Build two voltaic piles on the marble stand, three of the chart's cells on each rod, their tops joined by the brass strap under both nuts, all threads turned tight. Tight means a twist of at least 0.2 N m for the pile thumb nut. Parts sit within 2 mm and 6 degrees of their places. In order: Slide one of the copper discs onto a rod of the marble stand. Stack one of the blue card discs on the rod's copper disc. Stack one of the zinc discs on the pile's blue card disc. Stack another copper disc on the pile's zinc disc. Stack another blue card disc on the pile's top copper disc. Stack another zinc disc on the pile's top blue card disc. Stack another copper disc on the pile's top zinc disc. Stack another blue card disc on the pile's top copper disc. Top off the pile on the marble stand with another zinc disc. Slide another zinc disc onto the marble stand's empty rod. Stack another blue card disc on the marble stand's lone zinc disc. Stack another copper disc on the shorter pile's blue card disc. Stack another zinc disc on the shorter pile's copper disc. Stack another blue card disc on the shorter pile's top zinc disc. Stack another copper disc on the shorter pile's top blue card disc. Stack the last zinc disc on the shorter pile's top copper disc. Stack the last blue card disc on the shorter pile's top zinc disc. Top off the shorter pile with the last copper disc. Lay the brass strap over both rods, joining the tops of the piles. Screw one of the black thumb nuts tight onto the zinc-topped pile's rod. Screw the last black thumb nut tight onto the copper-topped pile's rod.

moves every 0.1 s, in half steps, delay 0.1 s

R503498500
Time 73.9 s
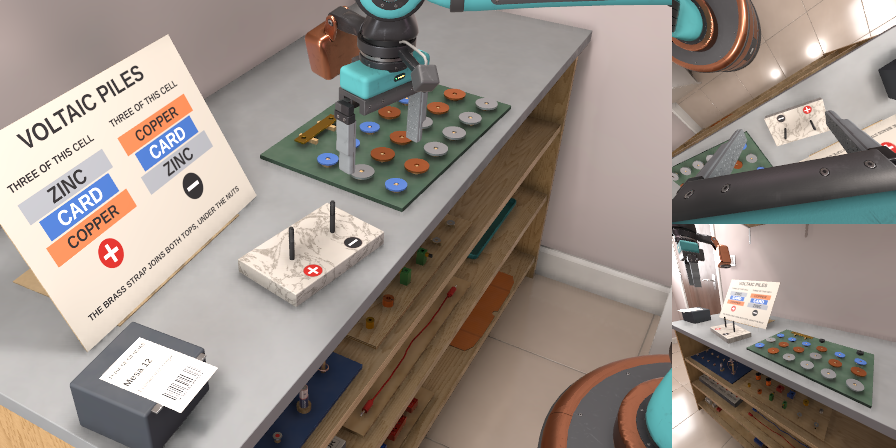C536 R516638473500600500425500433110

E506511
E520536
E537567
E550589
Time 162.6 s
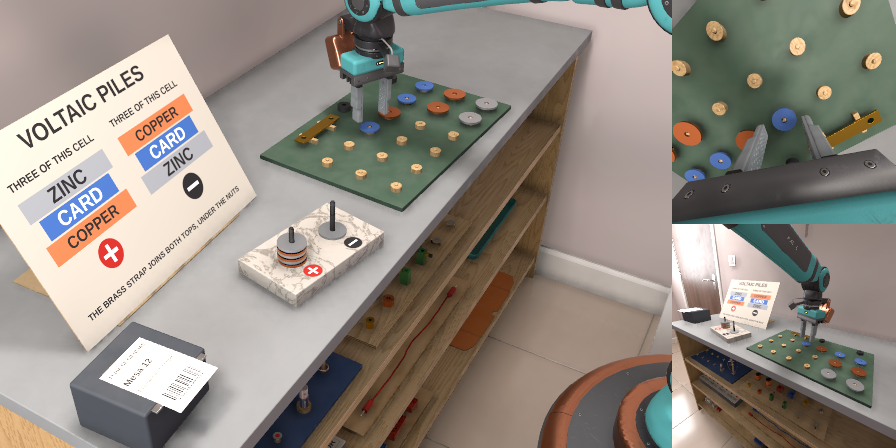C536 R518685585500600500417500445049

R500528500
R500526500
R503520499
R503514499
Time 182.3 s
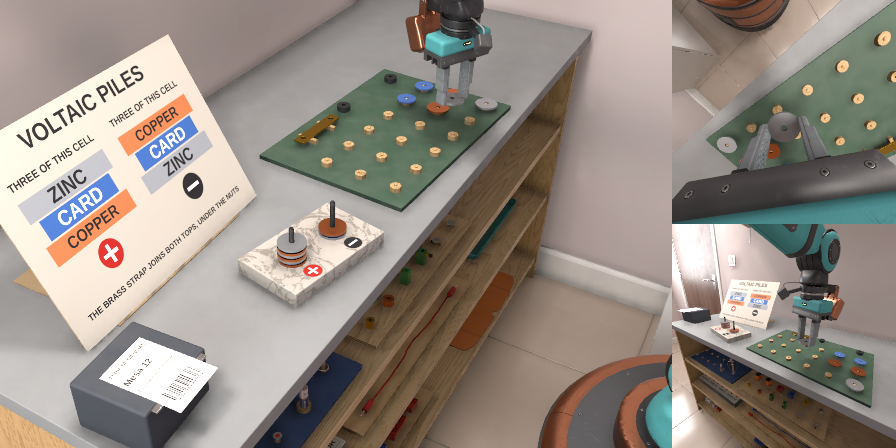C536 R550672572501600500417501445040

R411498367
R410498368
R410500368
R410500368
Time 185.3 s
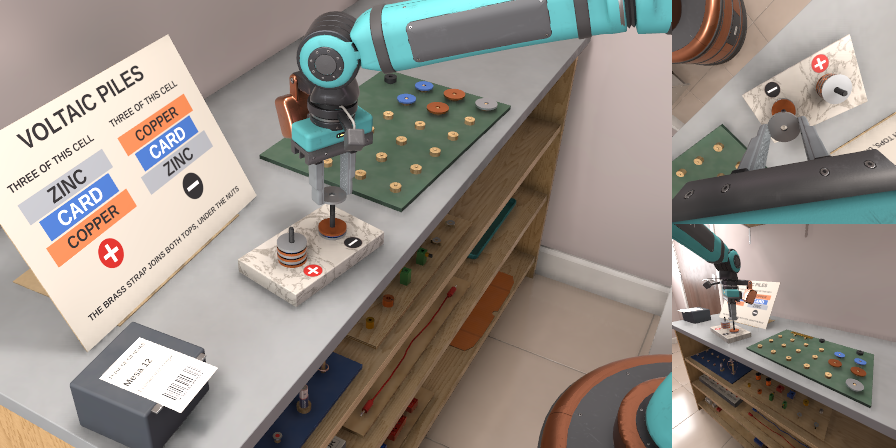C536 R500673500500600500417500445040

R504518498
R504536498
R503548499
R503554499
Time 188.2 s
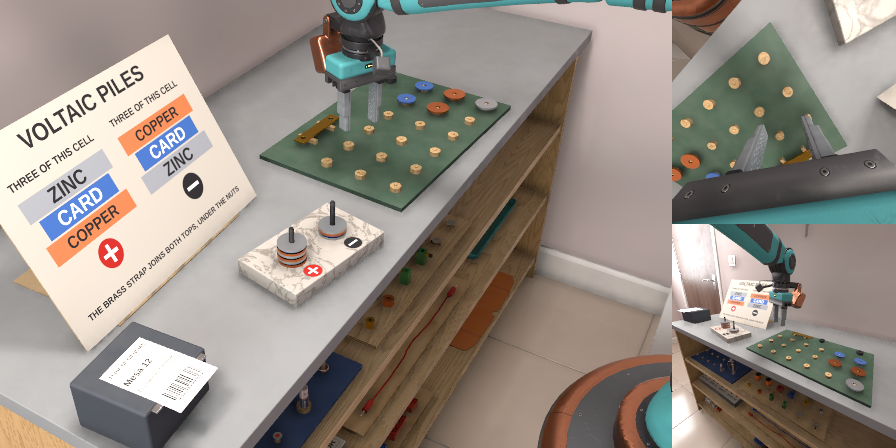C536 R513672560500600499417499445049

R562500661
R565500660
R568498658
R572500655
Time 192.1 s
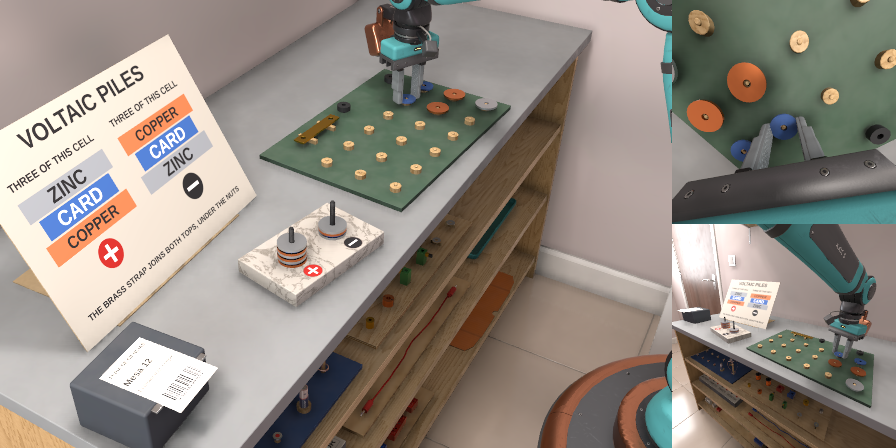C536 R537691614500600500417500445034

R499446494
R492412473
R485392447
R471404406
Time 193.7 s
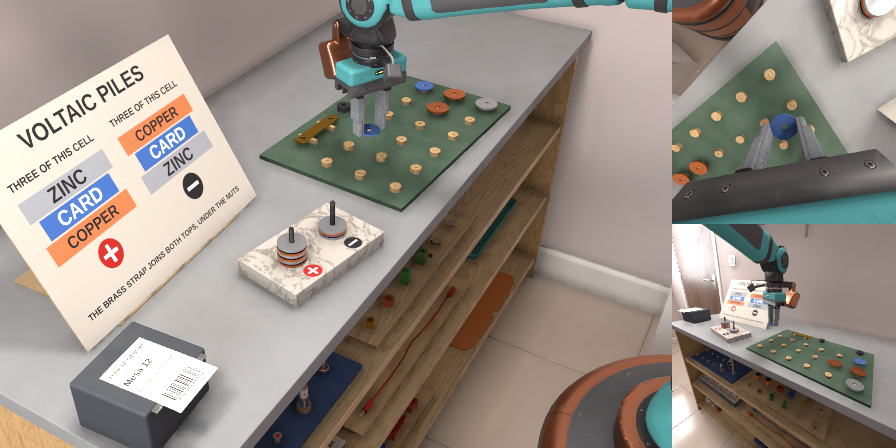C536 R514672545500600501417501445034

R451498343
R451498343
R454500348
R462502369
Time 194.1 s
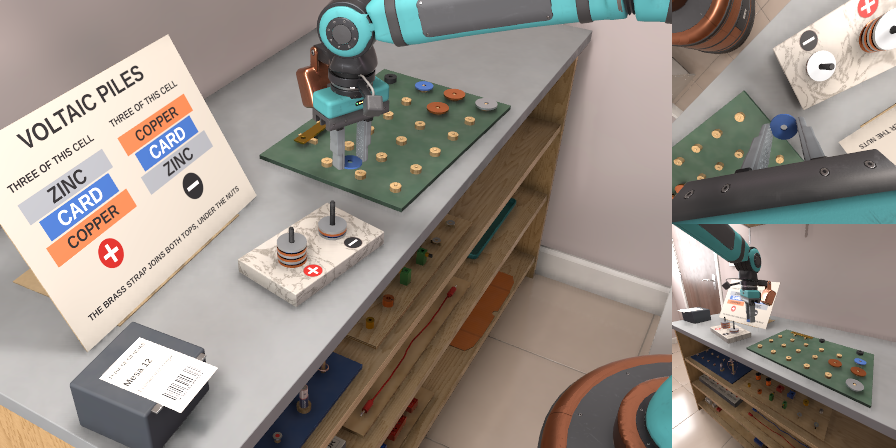C536 R505672516500600501417501445034

R471504399
R482502440
hold
hold
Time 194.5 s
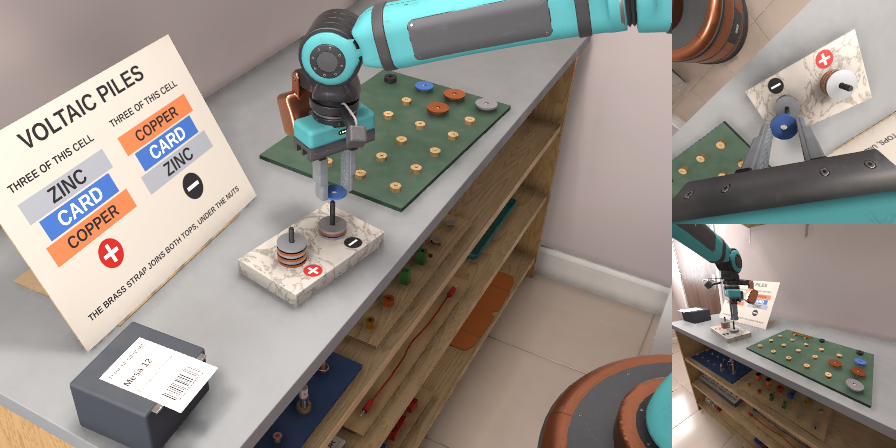C536 R500672501500600500417500445034

R501498498
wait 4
R504496501
hold
hold
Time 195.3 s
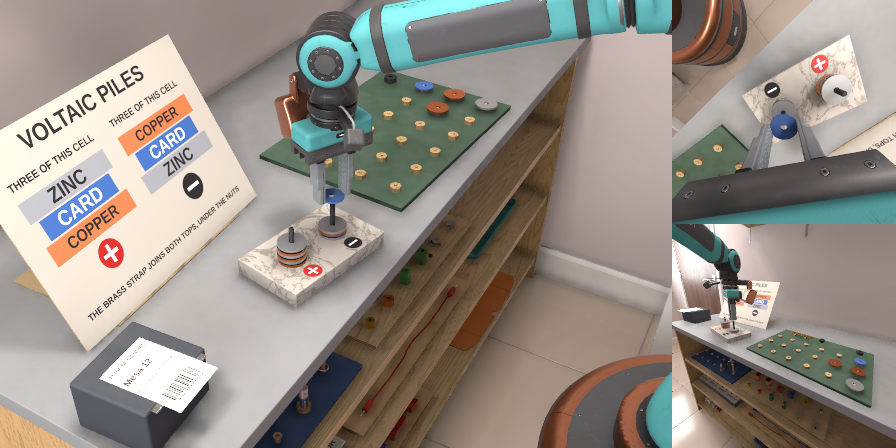C536 R500673500500600500417500445034

R503506499
R503518499
R503534499
R503546499
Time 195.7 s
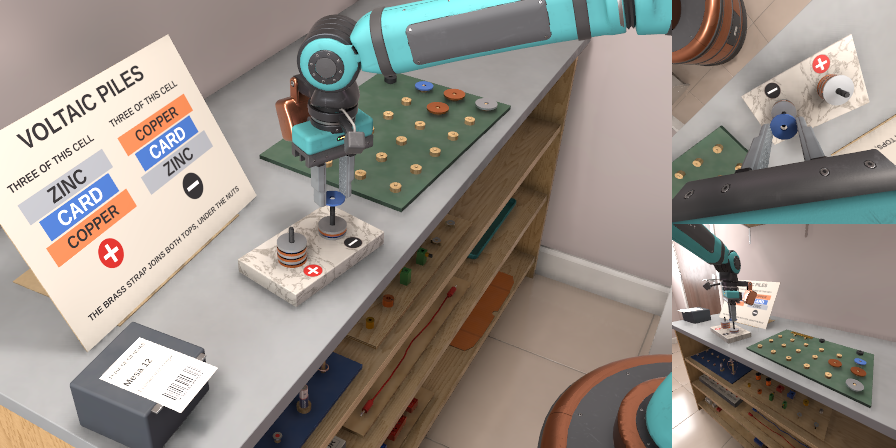C536 R500674500500600500417500445034

R503550499
R503546499
R503534499
R503522499
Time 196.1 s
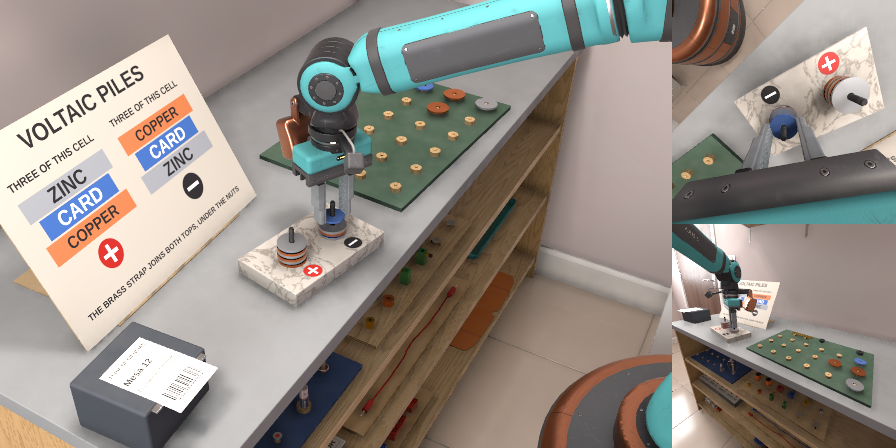C536 R500683499500600500417500445034

R503512499
hold
hold
hold
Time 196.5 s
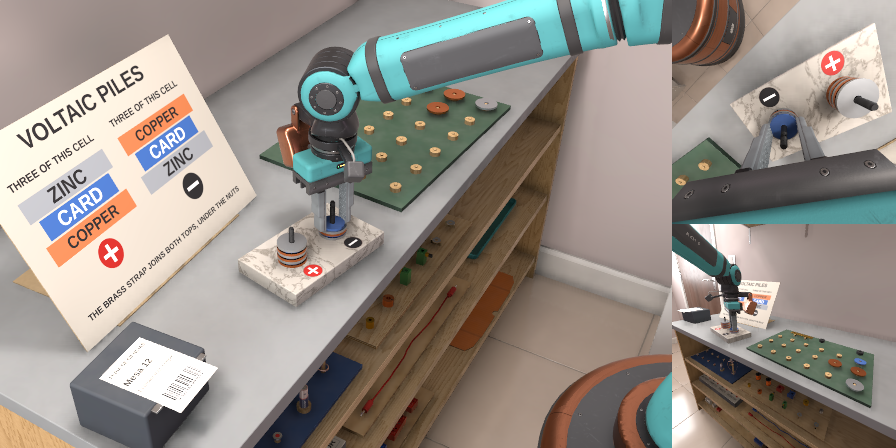C536 R500685499500600500417500445034

R502496501500500500524
hold
R502494501
hold
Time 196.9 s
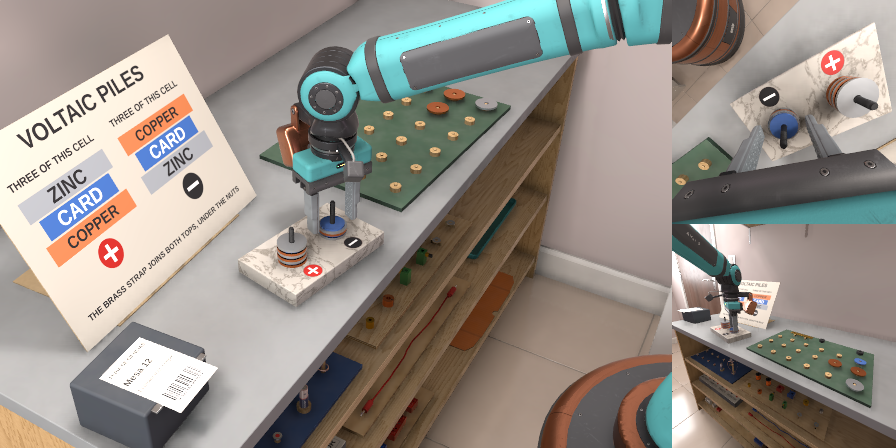C536 R500685500500600500417500445058

R503492499
R503472502
R504448512
R510428547
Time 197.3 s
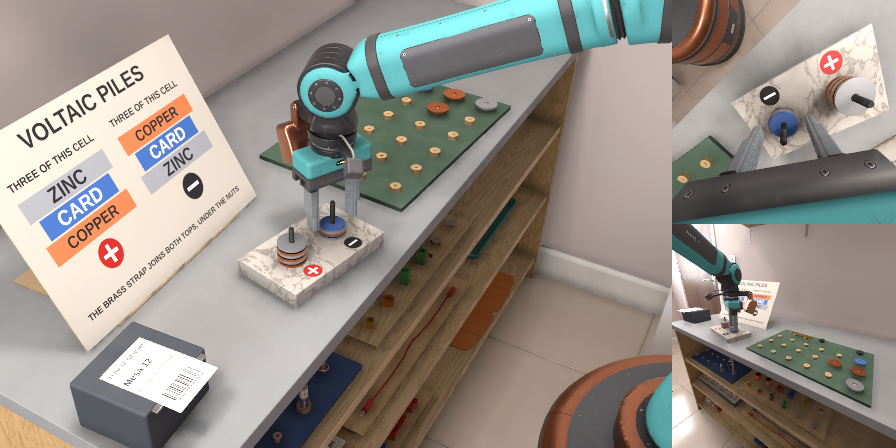C536 R500683500500600500417500445058

R514426588
R520446626
R527470647500500500497
R535490657
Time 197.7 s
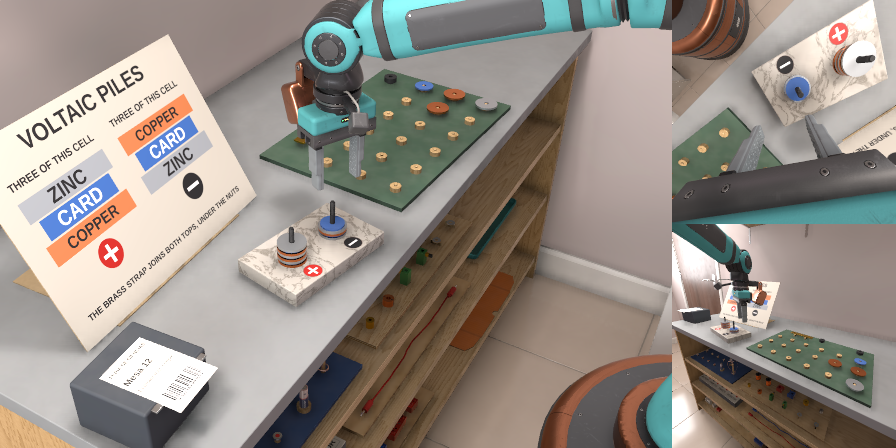C536 R502672517500600499417500445055

R543496660
R551498658
R559498657
R566498654
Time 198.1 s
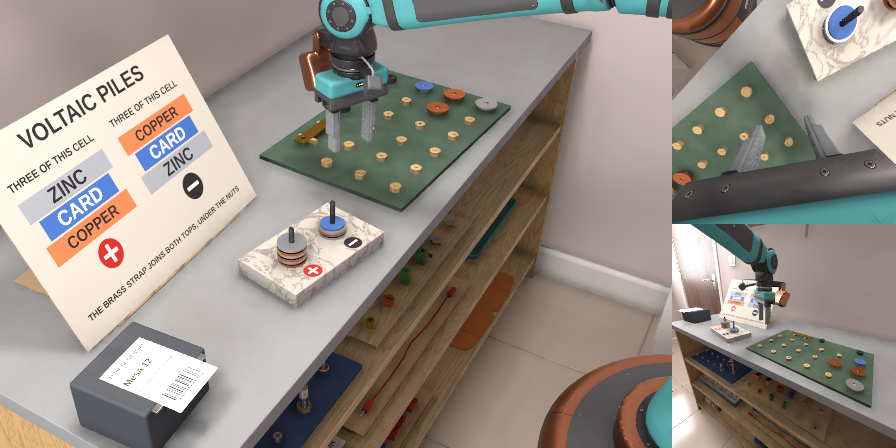C536 R510672543500600499417499445055

R572498653
R579498648
R584498644
R592498640
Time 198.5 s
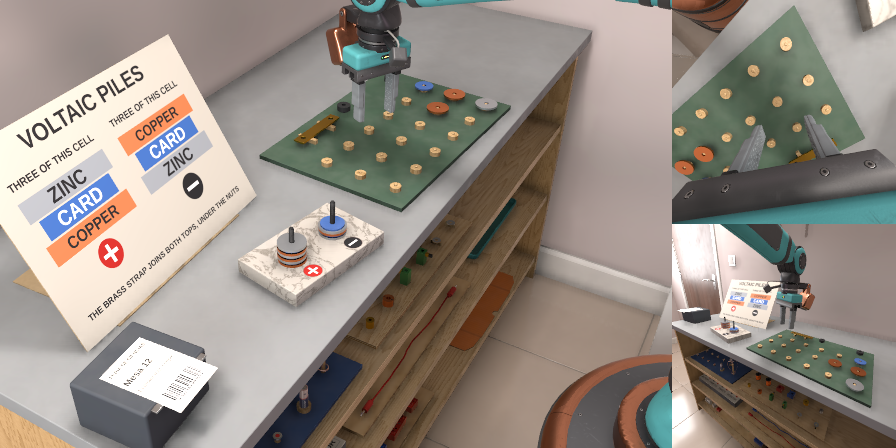C536 R520672565500600499417499445055

R597498636
R605500632
R608504627
R609524618
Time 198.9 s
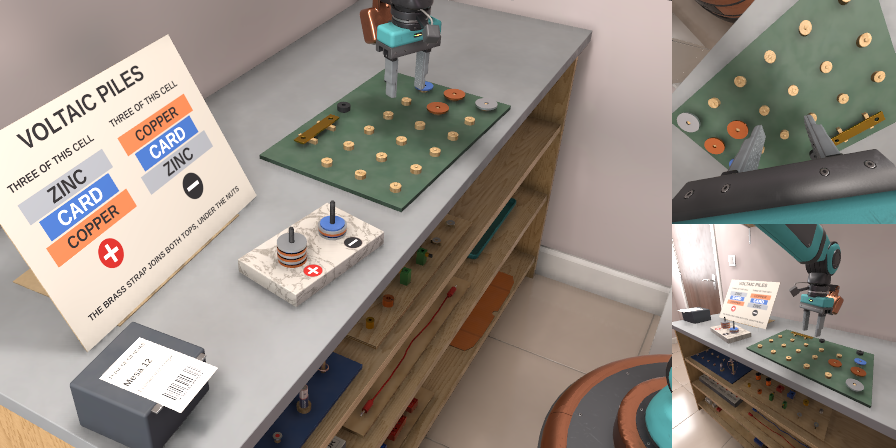C536 R536672587500600499417499445055

R602548603
R577566572
R547570541
R521550516
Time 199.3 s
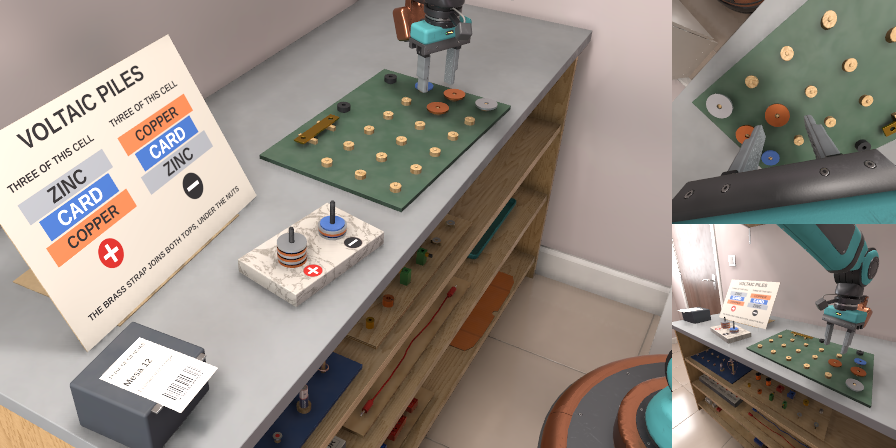C536 R551681604500600499417499445055

hold
hold
R501500498
hold
hold
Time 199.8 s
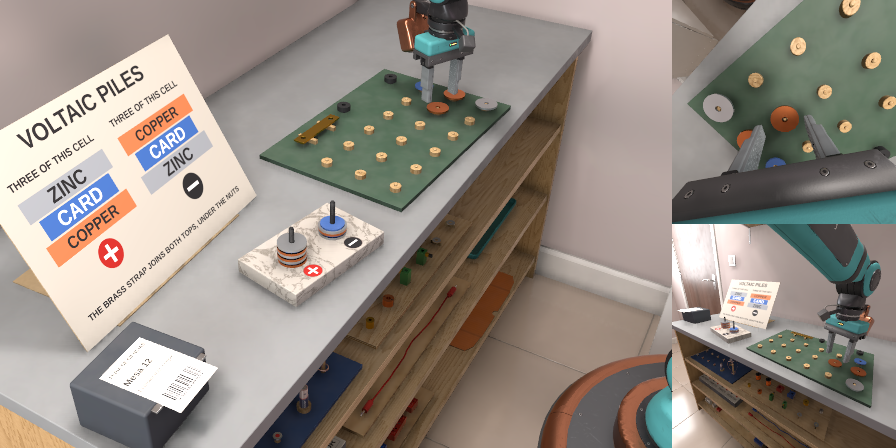C536 R552685605500600500417500445055

hold
hold
R499498497
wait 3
R499508497
R499520497
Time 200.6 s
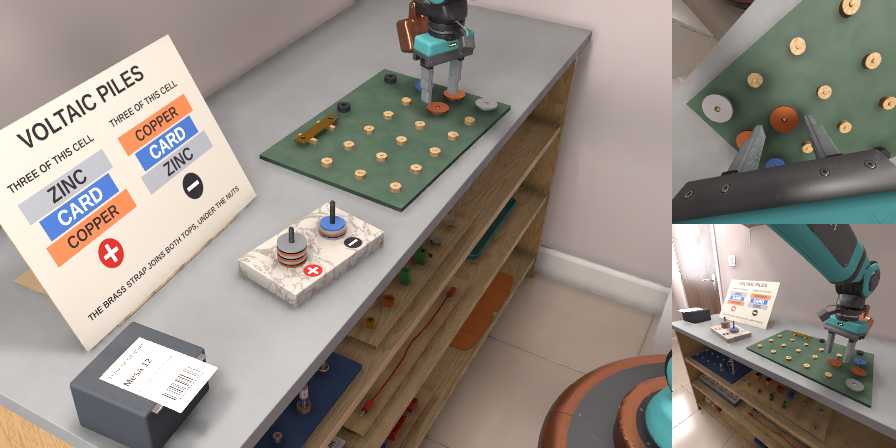C536 R552685605500600500417500445055

R498528499
R498528499
R501522498
R501514498
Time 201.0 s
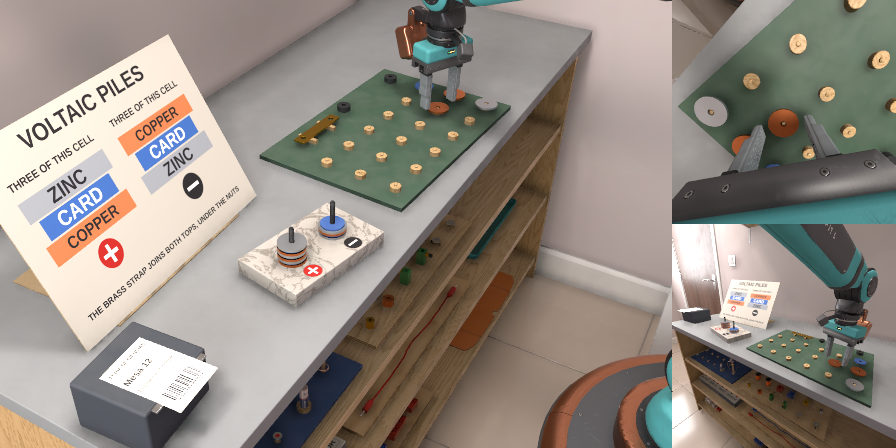C536 R552689605500600500417500445055

hold
R501502498
hold
hold
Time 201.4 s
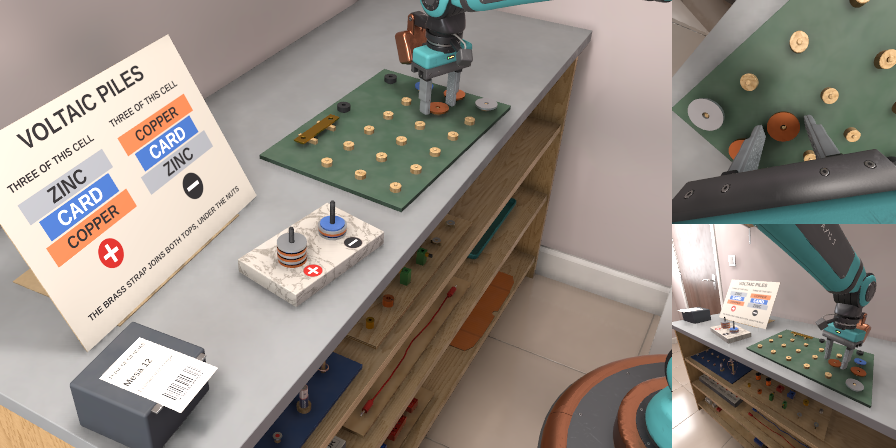C536 R552691605500600500417500445055

hold
R501498498500500500460
R501498498500500500460
R501498498500500500460
R501498498502500501490
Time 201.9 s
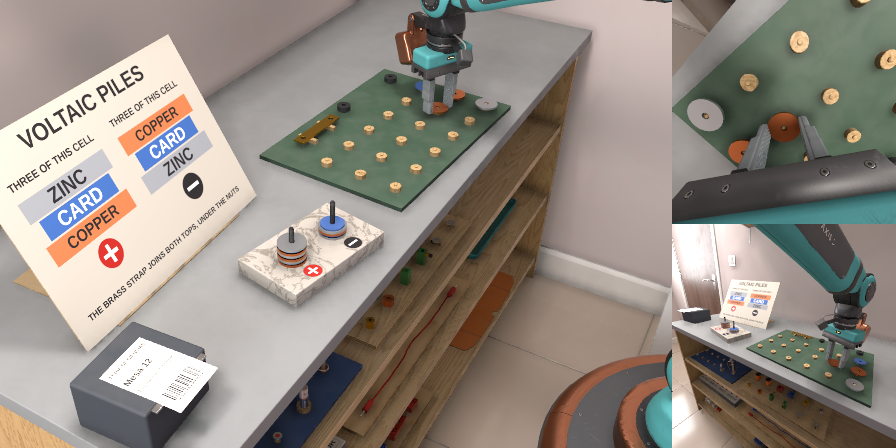C536 R552691605500600500417500445040

R501494498502500501490
R499474497500500500490
R499448494
R488412478
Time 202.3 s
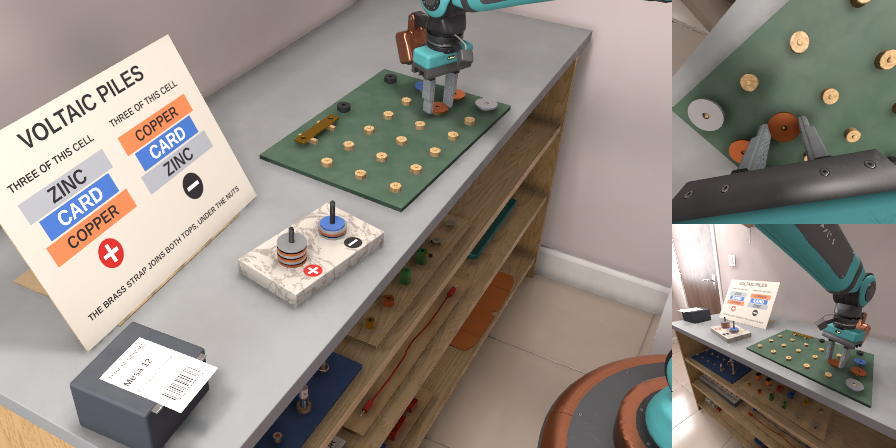C536 R552689604500600500417500445040

R478392454
R460404419
R447434388
R435468366
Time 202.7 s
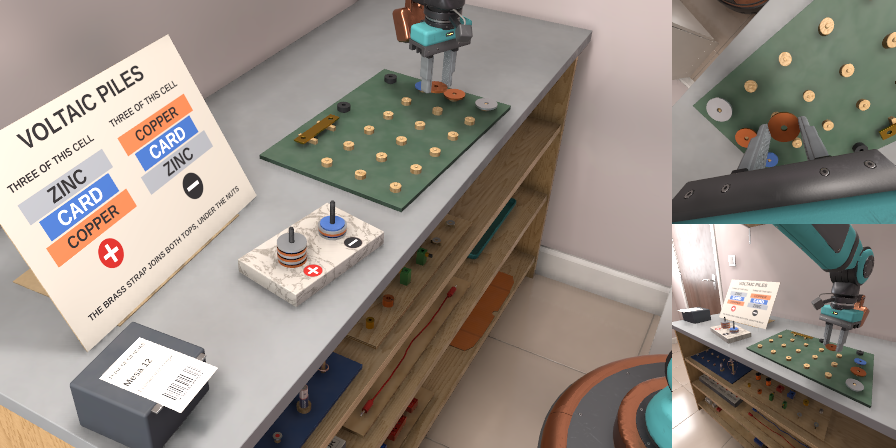C536 R548674596500600500417500445040

R431486358
R430494355
R430498355
R431498354
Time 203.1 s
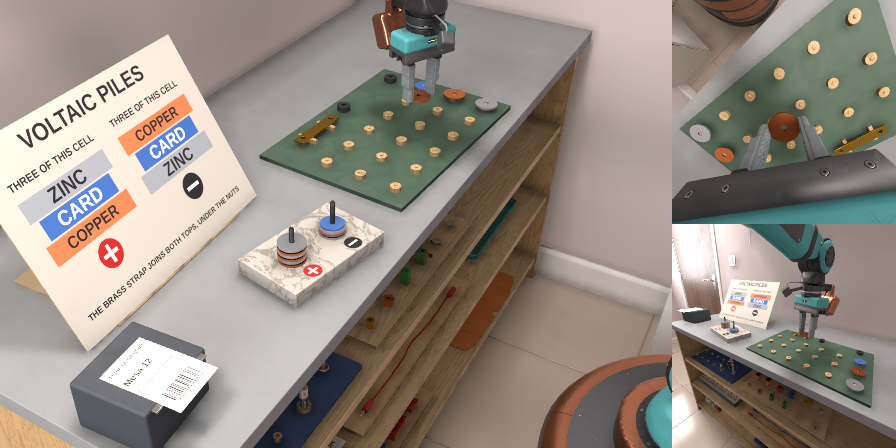C536 R536672573501600500417501445040

R431498354
R431498354
R430498355
R430500355
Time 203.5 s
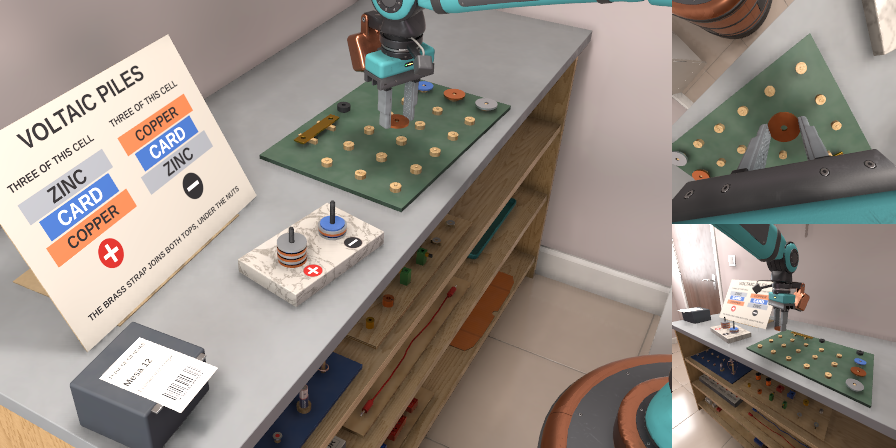C536 R525672550501600500417501445040

R430498355
R432498357
R430498355
R432498357
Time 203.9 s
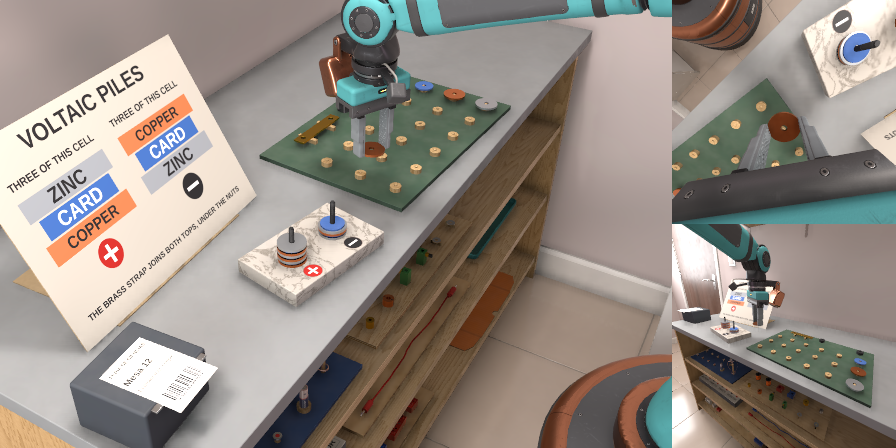C536 R513672526501600501417501445040

R432500359
R444502381
R457504409
R474502445
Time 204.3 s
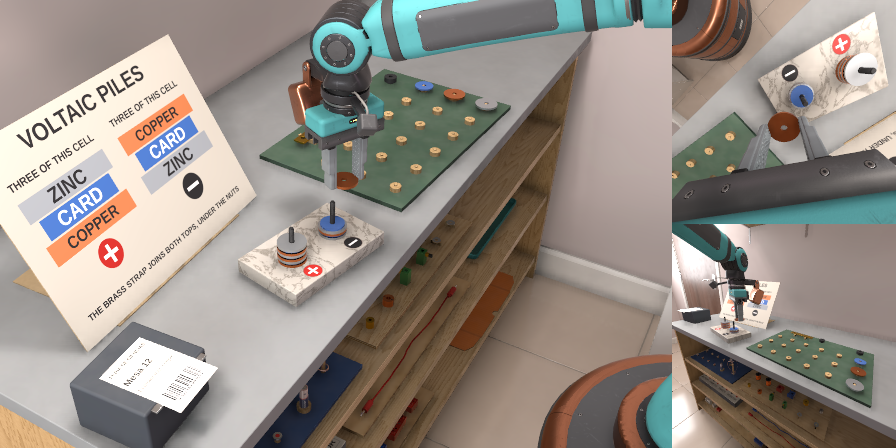C536 R502672504501600500417501445040

hold
hold
hold
hold
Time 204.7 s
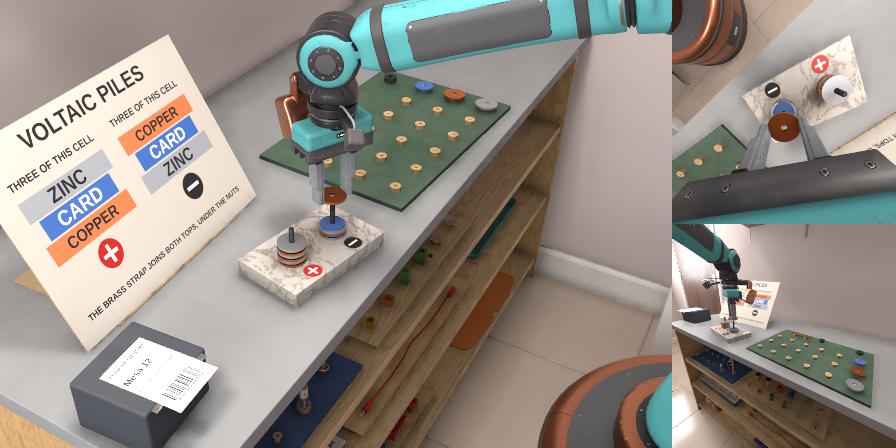C536 R500673499500600500417500445040

hold
hold
hold
R503496502
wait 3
R503498499
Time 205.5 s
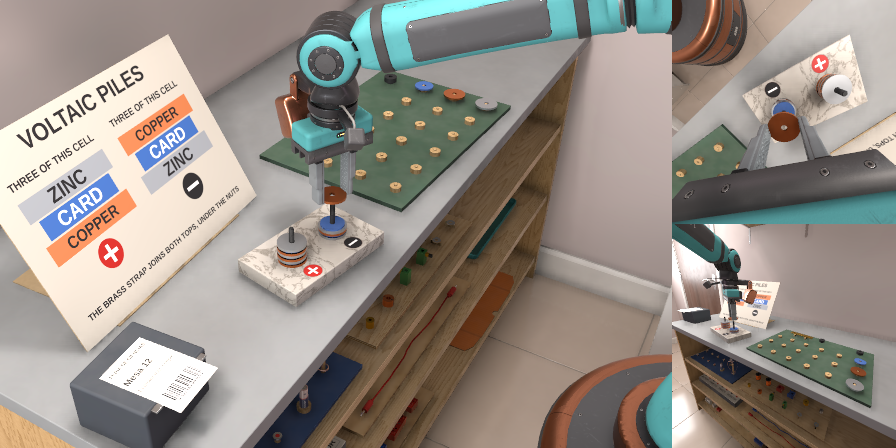C536 R500673500500600500417500445040

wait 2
R503506499
R503514499
R503530499
R503542499
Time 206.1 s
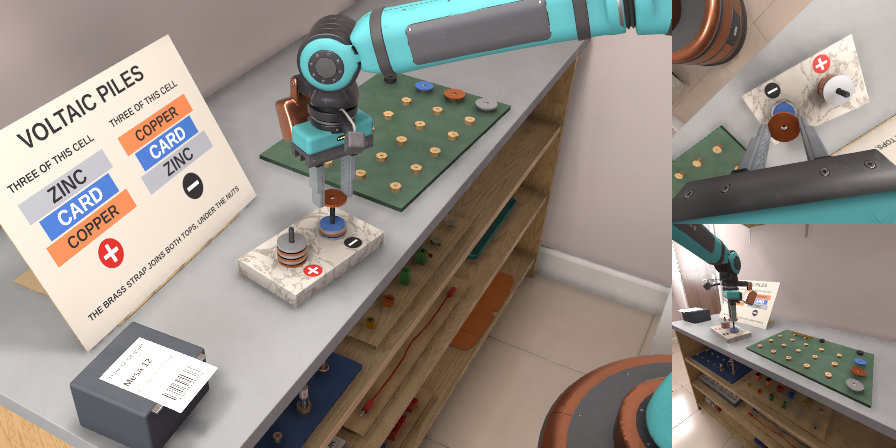C536 R500675500500600500417500445040

R503546499
R503544499
R503532499
R503520499
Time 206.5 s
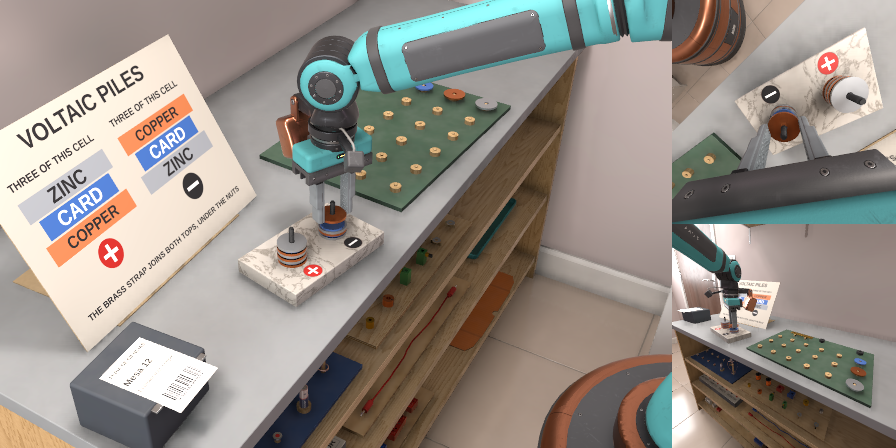C536 R500682500500600500417500445040

R503510499
hold
hold
hold
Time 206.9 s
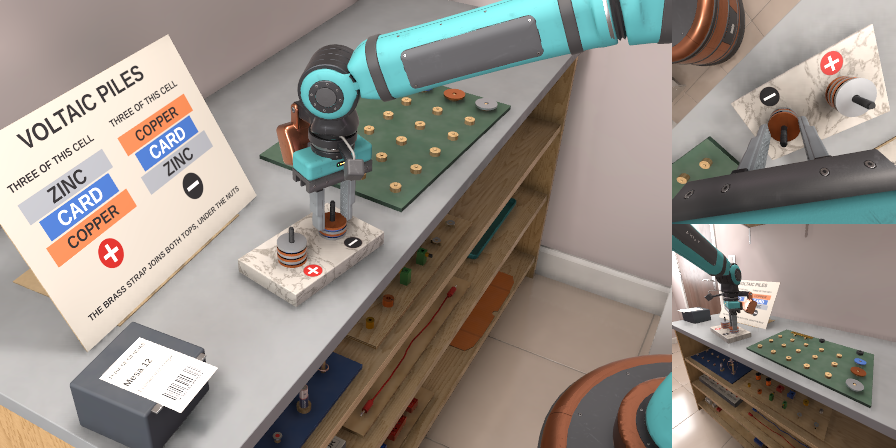C536 R500684499500600500417500445040

R503496499500500500518
hold
hold
R502496501
R503492502
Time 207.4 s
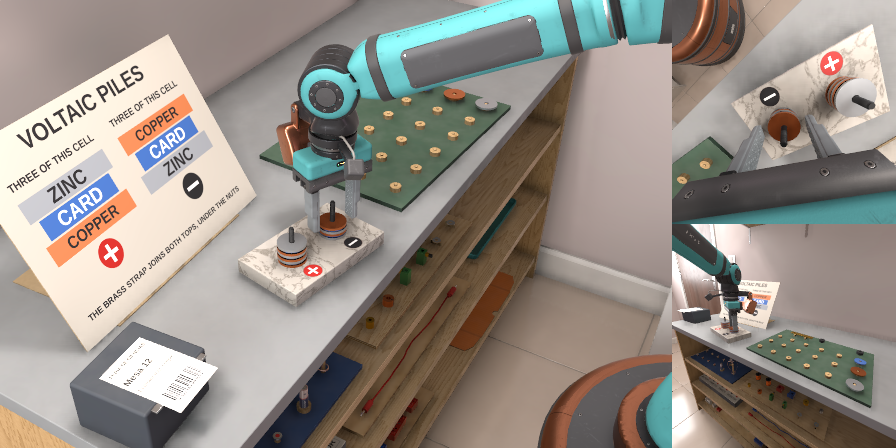C536 R500684499500600500417500445058

R504470505
R507448514
R516432552
R527432593
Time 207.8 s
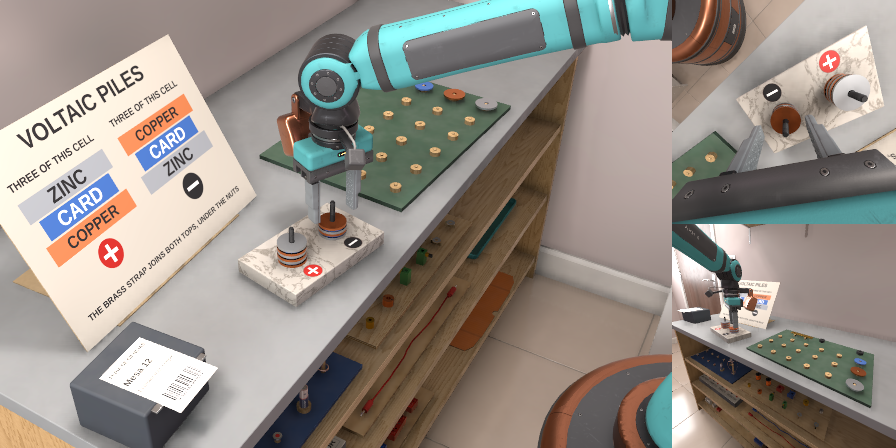C536 R501678502500600500417500445058

R540450627
R550472646
R557488653
R565496656502500501497
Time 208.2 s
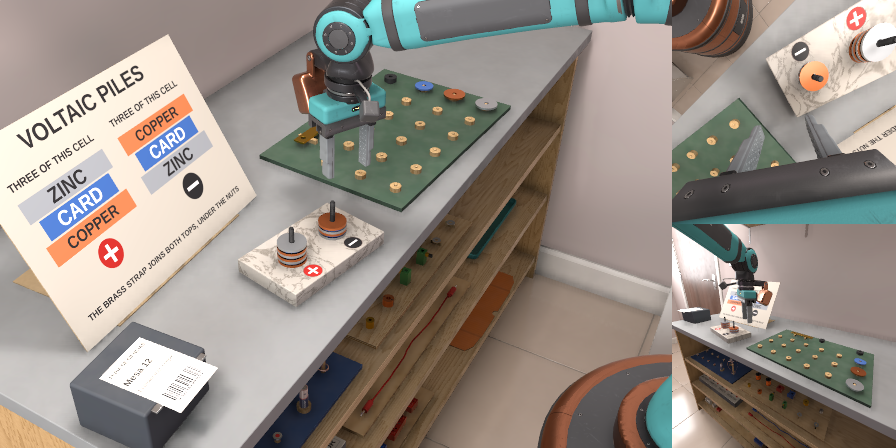C536 R506672521500600499417500445058

R573498654
R579498653
R584498649
R589500645
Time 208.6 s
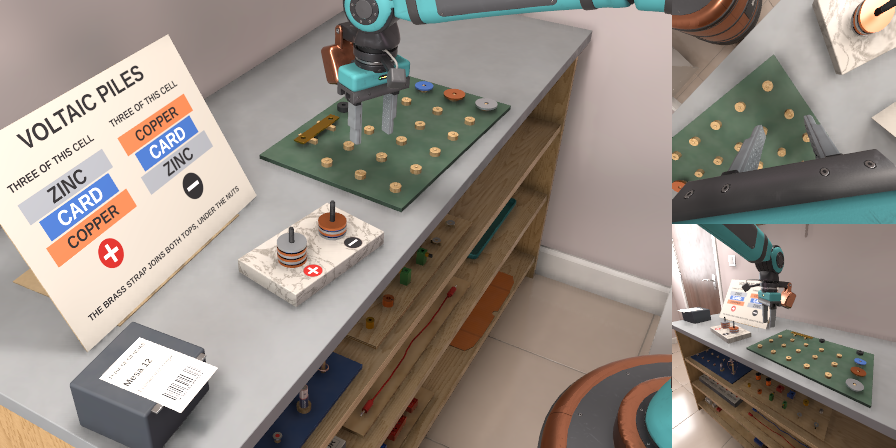C536 R519672549499600499417499445055

R597500640
R602500637
R608498634
R613498630
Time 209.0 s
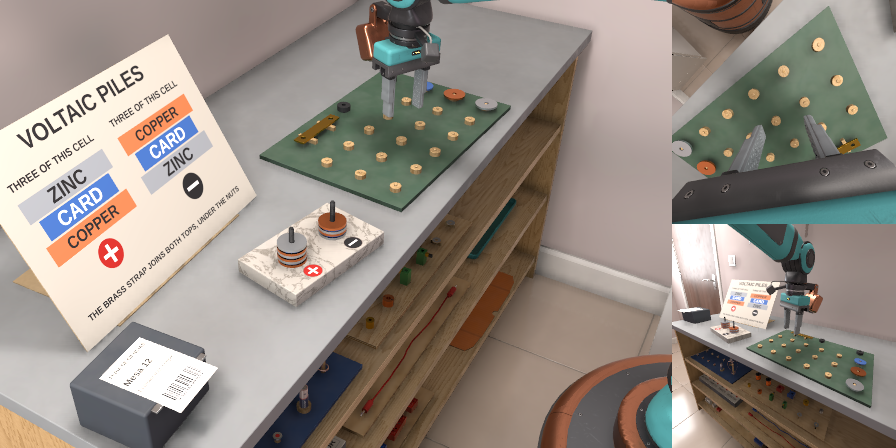C536 R535672572499600499417499445055

R619498624
R623500619
R626500614
R629504609
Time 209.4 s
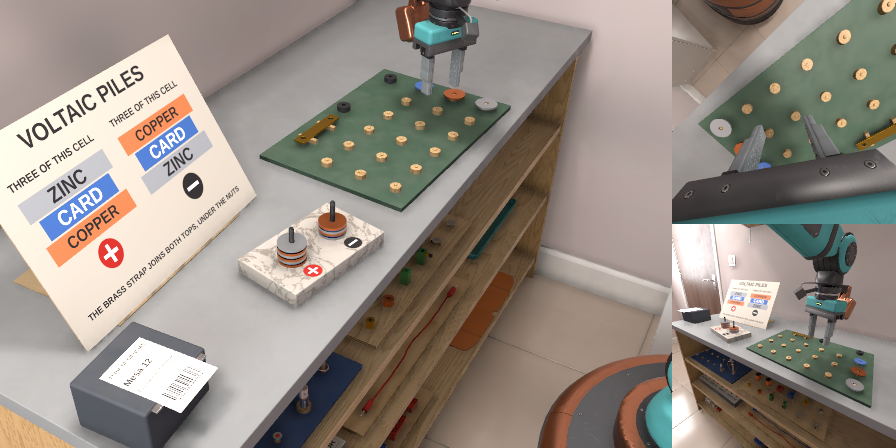C536 R552672590499600499417499445055

R629522599
R620546586
R589564561
R555570536
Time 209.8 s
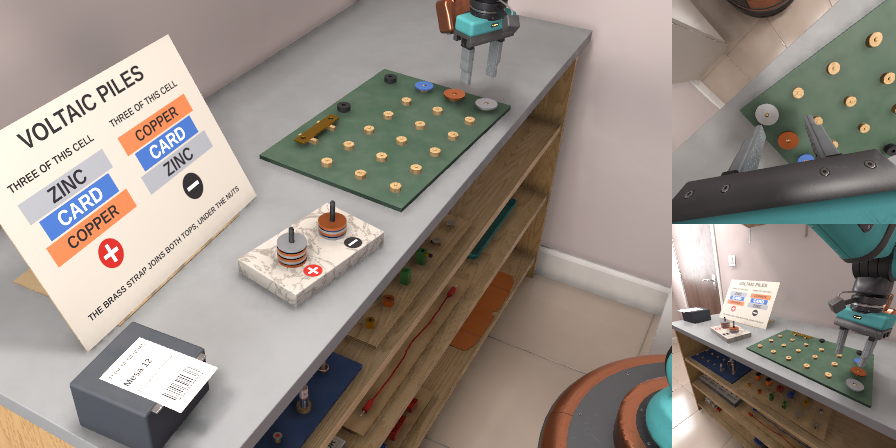C536 R574678607499600499417499445055

R524552514
R509528504
hold
hold
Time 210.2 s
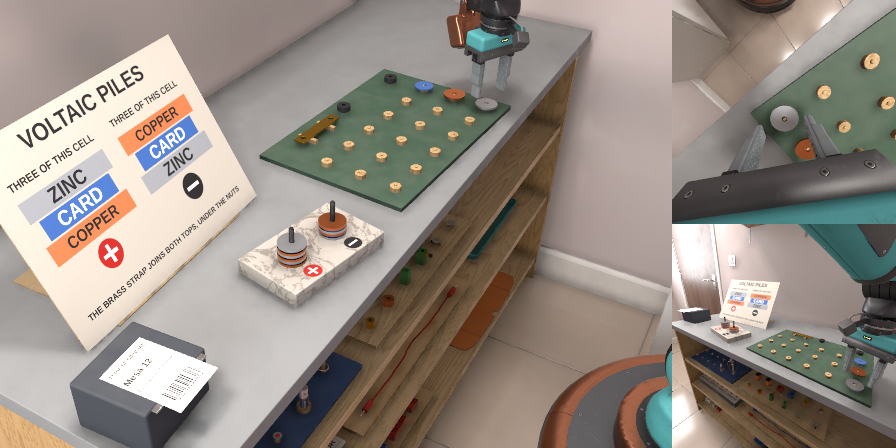C536 R577685609499600500417499445055

hold
hold
hold
R498498496
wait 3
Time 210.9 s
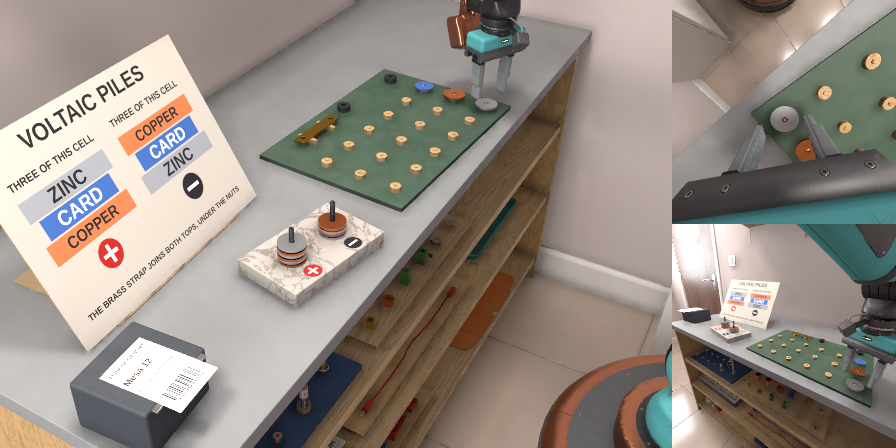C536 R577685609500600500417500445055

hold
R499508497
R499520497
R499528497
R498528499
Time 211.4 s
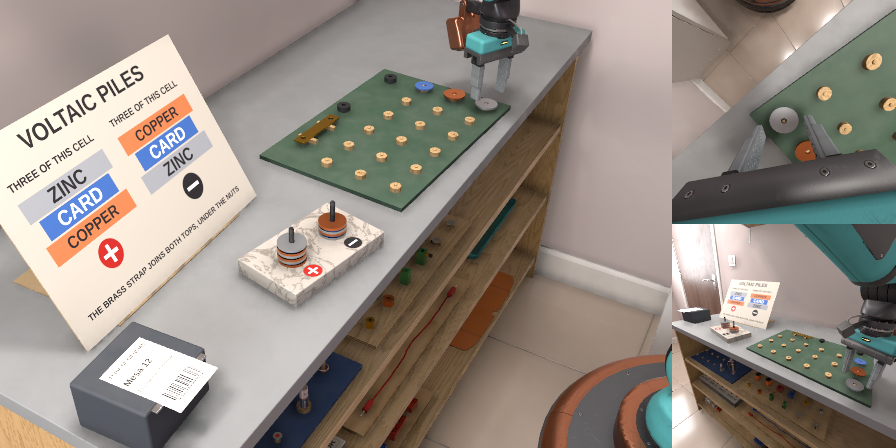C536 R577686609500600500417500445055

R498522499
R499516497
hold
hold
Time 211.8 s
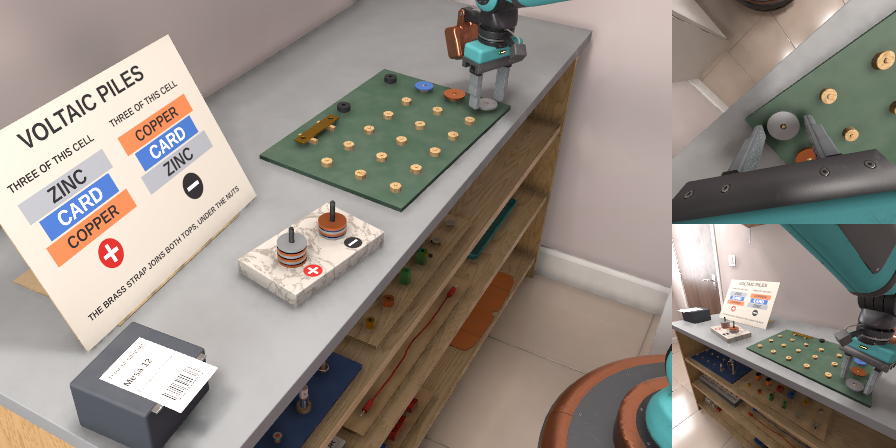C536 R576691609500600500417500445055

hold
hold
R501498498500500500460
R501498498500500500460
R501498498500500500460
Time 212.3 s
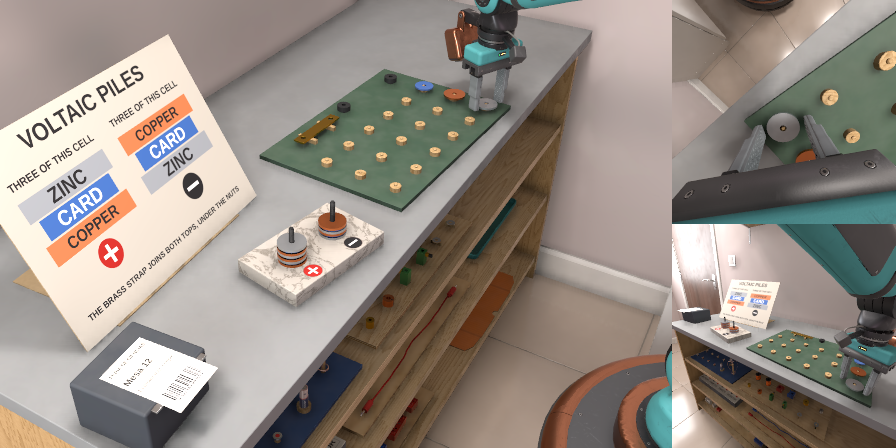C536 R577691609500600500417500445051

R501498498500500500490
R499484497500500500490
R499462497500500500490
R492428487
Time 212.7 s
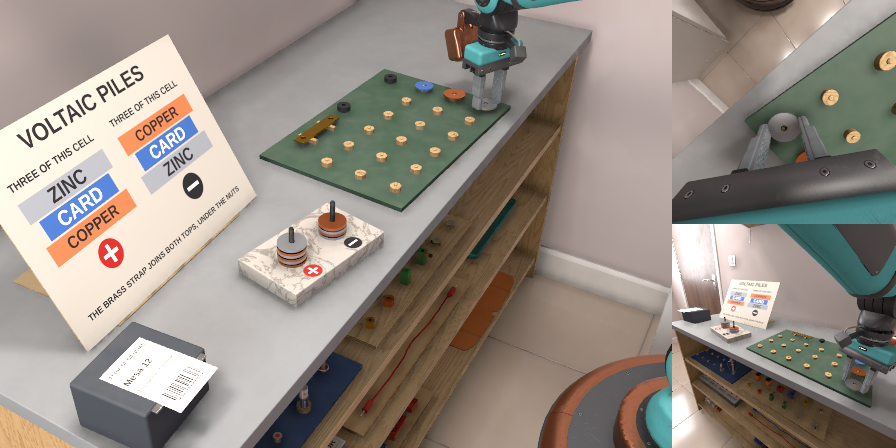C536 R577690609500600500417500445040

R479398467
R457394438
R436420405
R419452384
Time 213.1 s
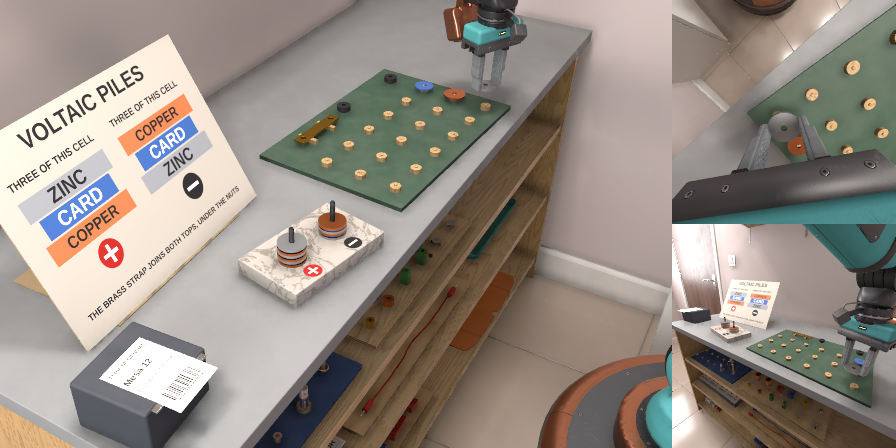C536 R572676603500600500417500445040

R410478371
R406492366
R407498364
R407498362
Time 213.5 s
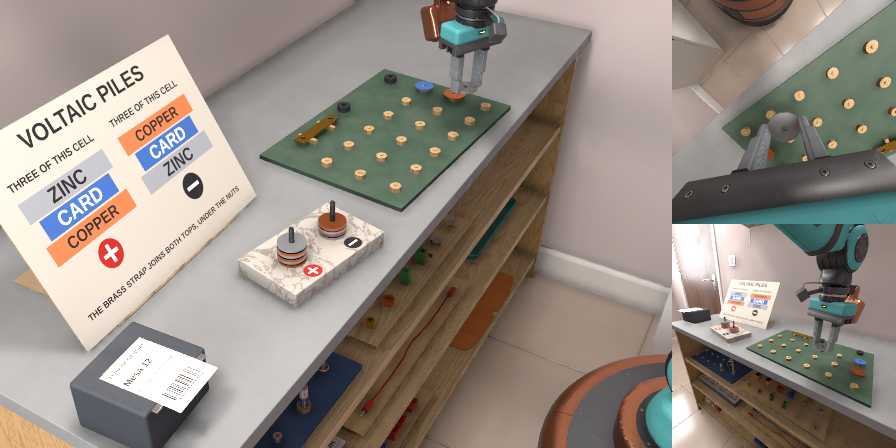C536 R560672585500600500417500445040

R409498363
R409500363
R408500364
R407500364
